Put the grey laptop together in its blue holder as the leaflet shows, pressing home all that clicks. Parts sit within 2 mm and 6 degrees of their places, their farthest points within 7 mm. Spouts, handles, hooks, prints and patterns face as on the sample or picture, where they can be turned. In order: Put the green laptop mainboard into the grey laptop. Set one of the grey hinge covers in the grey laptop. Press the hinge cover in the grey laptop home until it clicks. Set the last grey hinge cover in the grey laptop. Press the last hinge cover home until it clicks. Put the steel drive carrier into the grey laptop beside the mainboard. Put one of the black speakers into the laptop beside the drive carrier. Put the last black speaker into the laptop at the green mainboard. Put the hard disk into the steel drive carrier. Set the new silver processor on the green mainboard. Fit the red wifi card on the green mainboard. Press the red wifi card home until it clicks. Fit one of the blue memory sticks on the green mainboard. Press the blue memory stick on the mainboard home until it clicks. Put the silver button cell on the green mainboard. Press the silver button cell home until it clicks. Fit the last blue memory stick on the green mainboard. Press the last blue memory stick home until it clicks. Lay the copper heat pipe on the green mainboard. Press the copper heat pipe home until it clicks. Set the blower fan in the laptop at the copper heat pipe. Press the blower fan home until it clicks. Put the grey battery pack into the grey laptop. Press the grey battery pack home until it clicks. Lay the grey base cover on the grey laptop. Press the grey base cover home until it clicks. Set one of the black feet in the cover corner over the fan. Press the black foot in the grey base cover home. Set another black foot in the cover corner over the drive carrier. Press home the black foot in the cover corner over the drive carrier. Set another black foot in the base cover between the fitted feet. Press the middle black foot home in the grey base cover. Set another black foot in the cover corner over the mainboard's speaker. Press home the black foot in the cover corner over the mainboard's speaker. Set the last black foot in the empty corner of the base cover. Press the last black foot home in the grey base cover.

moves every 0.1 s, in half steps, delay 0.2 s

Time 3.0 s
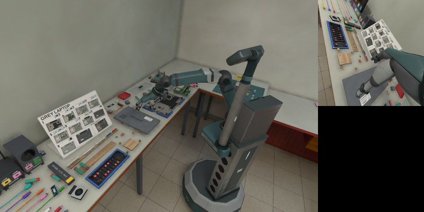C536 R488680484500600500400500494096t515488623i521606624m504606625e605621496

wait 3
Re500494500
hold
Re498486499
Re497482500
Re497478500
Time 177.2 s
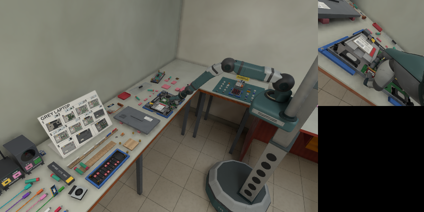C536 R540732565495600494415498552008t517530607i518561608m506545563e622614531

Rt501500500i500499500
Rt500498500i500502500
Rt499495500i499505500
Rt499493501i499508499m500499503
Rt500495500i499508500m500499506
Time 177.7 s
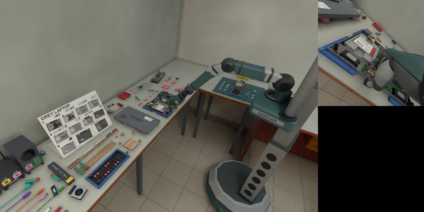C536 R540732565495600494415499552009t517529607i518561608m506545563e622614531

Rt501500499i499507500m500500507
Rm500500506
Rm500500506
hold
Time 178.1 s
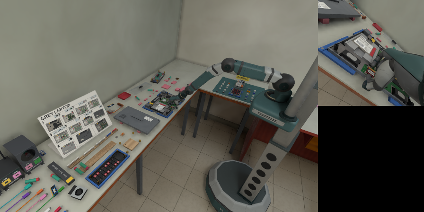C536 R541732565495600495415498552017t517524607i517569607m506544569e622614531

Rt500501500
Ri499502501
hold
R500496500t500504500i500497501
R500488500i500496501
R501484502
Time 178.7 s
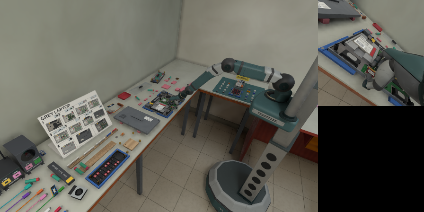C536 R541732565495600495415498552016t517526607i517569607m506544574e622614531

R502484503t501502500i501495500
R505492504i501495500
R505500504t500498500i501495500
R504506505500502500500t499496500i500495500
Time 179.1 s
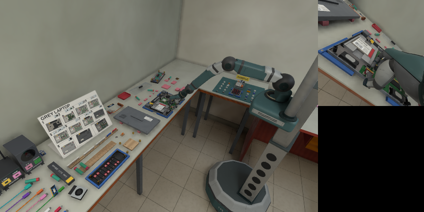C536 R541729566495600495415498552010t517529607i517565608m506544574e623611531

R502510503i500495500
R501514502i501495500
R501520502i501495500
R500522500i501495500
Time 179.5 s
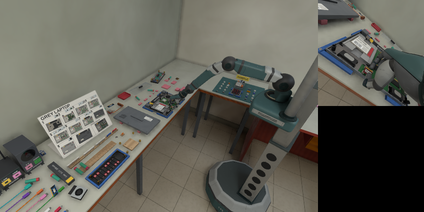C536 R541730566495600495415498553009t517527607i518559608m506544574e623612531

R502524499i500495500
R505530496t500503499i499500500
R506536495t501505498i500500501m500500498
R508538494i500500501m500500497
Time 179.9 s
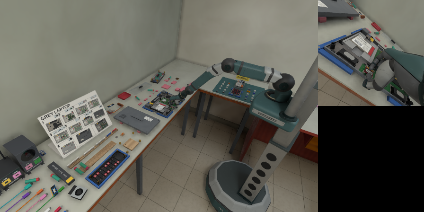C536 R541732567494600495415497553007t517526607i520552606m506544574e622615531

Rm500500497
R505534494t500504499i500498502m500500497
Ri500497502m500500497
hold
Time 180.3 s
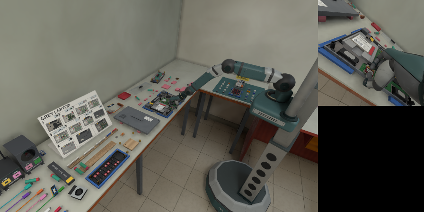C536 R541733567493600495416496553005t518529606i520554603m506544571e622616532

R504526495499498496500t500504498i500496502m500500497
R505510496
R505494496m500500497
R503480498t501500499i500499502m500500497
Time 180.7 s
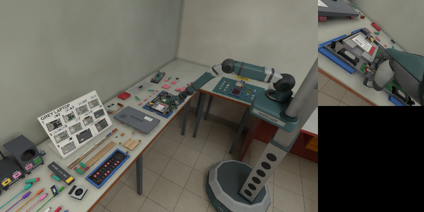C536 R541733567493600495416497553004t517530606i519554603m506544568e622616531

R504476502m500501498
R504482502t501502498i500498501m500501500
Rm500500501
Rt500503500i500497500
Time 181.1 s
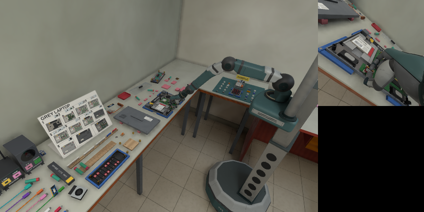C536 R542730566494600495415498553002t518531605i520552606m507544565e623612531

Rt500503502i500500502m500499509
Rt500503502
Rt500504501
Rt500505500
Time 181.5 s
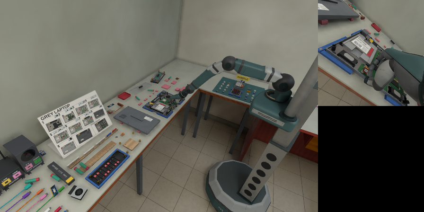C536 R542729566495600495415498553000t518534605i520550607m507544567e623611531

Rt500505500
Rt500505500
Rt500502499i500500499
R500500503t500502498i500497498m500500499
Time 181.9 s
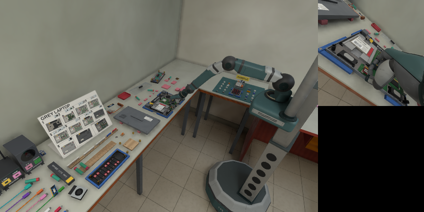C536 R542729566495600495415498553000t518538607i519551608m507543574e623611531

Rm500500497
R500500500
R500500500m500500497
Rm500500497
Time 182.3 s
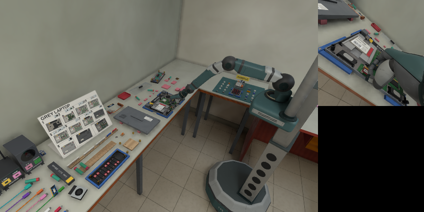C536 R542729567495600495415498553000t518539606i519551608m507544572e623611531

R500500500
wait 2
R500508500
R500516500t500501499i500499499
R500520500
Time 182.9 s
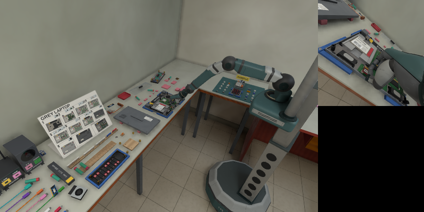C536 R542729567495600495415498553000t518539606i519551608m507544569e623611531

R502520499
R502520499
R502528499t501504499i501497499
R502534499t501506498i501496498m500500497
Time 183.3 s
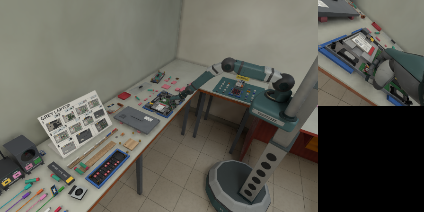C536 R542732567494600495415498553000t517539605i519550607m507544569e623614531

R502540496i501496499
R502540496m500500497
Rm500500497
Rt501506500m500501498
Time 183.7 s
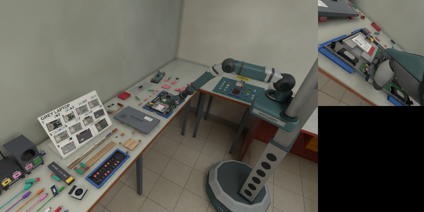C536 R541732567493600495415497553000t518539604i520550605m507544566e622615532

Rm500501498
R503534498
R502510499t500503501i499500501m500500502
R502478499t500496503i498508503m500499507
R500436500t500491502i498514502m499499509
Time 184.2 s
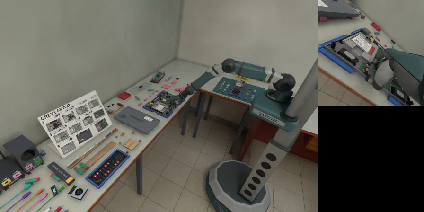C536 R541732567494600495415497553000t518538603i521550605m507545563e622615532

R502400499i498513501
R503410498t500493501m500500505
R500440497
R499472498
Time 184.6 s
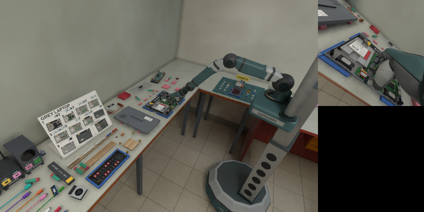C536 R541721567494600495415498553005t517532606i519562607m506543572e624604531

R500490500
hold
hold
hold
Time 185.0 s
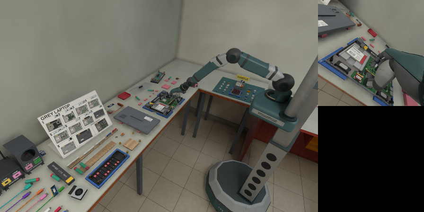C536 R542713566495600495415498553010t517529607i518565608m507543574e626597530

hold
B502500501
B508500504
B516500510
B525500516
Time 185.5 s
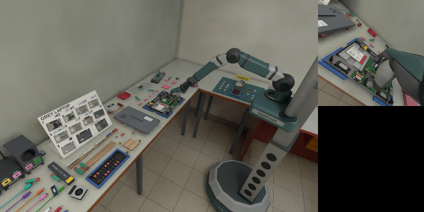C536 R541713566495600495415498553010t517529607i518565608m507543574e625597530

B533501521
R499502498 B540501525
B548501528
R498502501 B554501531
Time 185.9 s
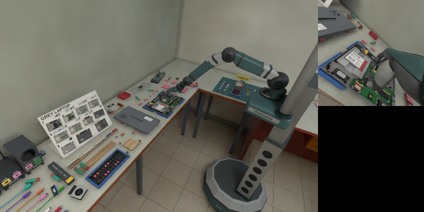C536 R532713567495600495413498549010t517529607i518565608m507543574e617597533

B559502536
B563502539
B568503540
B571503541
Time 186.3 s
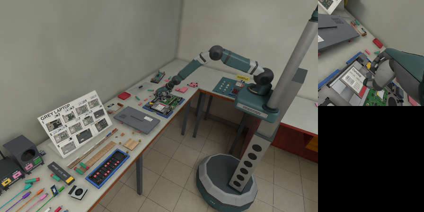C536 R508713565495600494409498541010t517529607i518565608m507543574e597597540

B572503541
R499500498 B573503541
B572503542
B571503541
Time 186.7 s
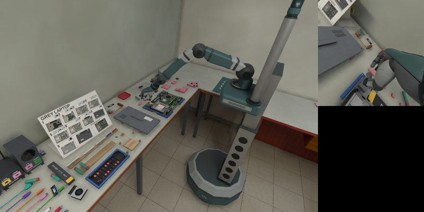C536 R478713560496600494404498530010t517529607i518565608m507543574e569597546

B568503539
B563502537
R502498500 B559502534
B554502532
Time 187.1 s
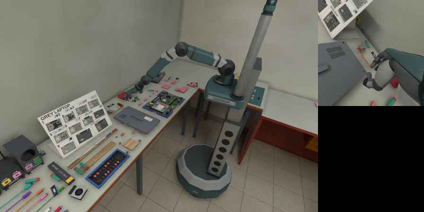C536 R448713551497600493402498517010t517529607i518565608m507543574e540597549

B548502528
B541501523
B533501518
R503498504 B525501514
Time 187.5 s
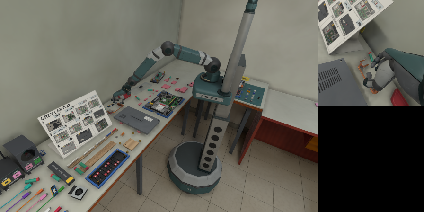C536 R426713542498600493400498508010t517529607i518565608m507543574e517597548

B517501510
B508501504
hold
hold
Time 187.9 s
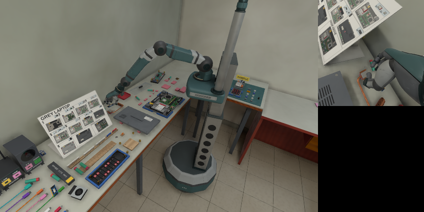C536 R415713538498600493400498503010t517529607i518565608m507543574e506597548

hold
hold
hold
hold
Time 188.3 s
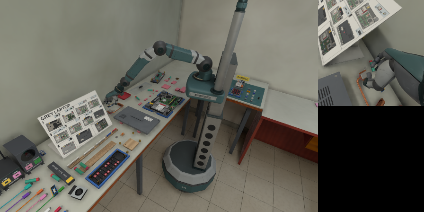C536 R415713538498600493400498503010t517529607i518565608m507543574e506597548

hold
hold
R499500512496506500500t499492500i499508500 B500500500
R499500528492514503500i499509500
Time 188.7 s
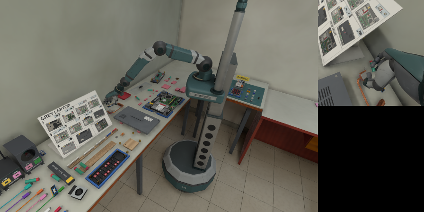C536 R415713537498600493400498503010t517529607i518565608m507543574e506597548

R498500542488522503500t499493500
R497500553484528506500
R498500557482530506500
R498500557482530506500
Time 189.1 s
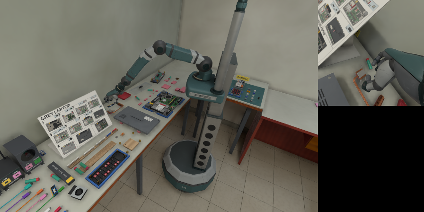C536 R414713543495599487401497515022t517521607i517573608m507544574e506597550

R498500559482530506500
R498502559482530506500
R498502559483530508500
R498502560483528508500
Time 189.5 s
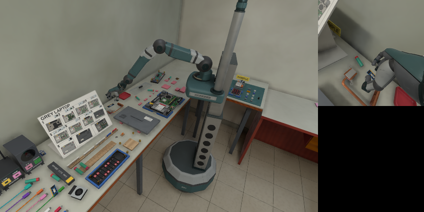C536 R413713555486596476407496538023t516521607i517574608m507544574e506597556

R498504560483528508500
R498508559483528508500
R500520556483528510500
R499532550485524508500
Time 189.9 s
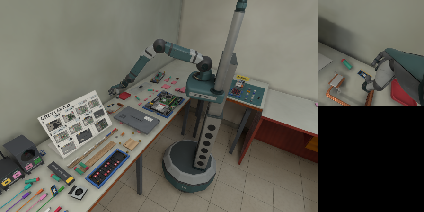C536 R412713567475591468418498557023t516521607i517574608m507544574e506598562

R500540536490516505500
R500538520494508503500
R501524508
hold
